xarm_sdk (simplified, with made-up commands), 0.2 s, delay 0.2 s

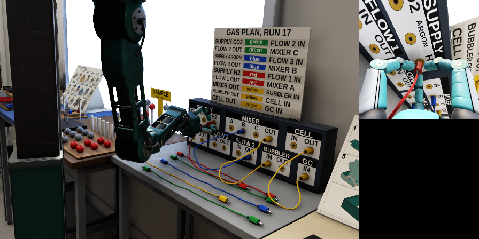R 498 370 135, 93 37 -9, 33 -68 66, 23, tips 0 -20 137, 17 10 136, -17 10 137. Base. Camera -50 -882 456, 31 93 -22, 95 -31 3
arm.set_servo_cartesian([497.7, 370.3, 134.7, 97.4, -48.4, 106.1])
arm.set_gripper_position(134)
arm.move_thumb(0.0, -19.8, 136.6)
arm.move_index(17.4, 10.0, 136.1)
arm.move_middle(-17.3, 10.0, 136.7)
base.move(0.0, 0.0, 0.0)

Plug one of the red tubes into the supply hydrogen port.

arm.set_servo_cartesian([497.6, 370.4, 134.4, 97.5, -48.4, 106.0])
arm.set_gripper_position(54)
arm.move_thumb(0.0, -14.9, 136.6)
arm.move_index(9.7, 5.5, 136.4)
arm.move_middle(-10.9, 6.2, 136.8)
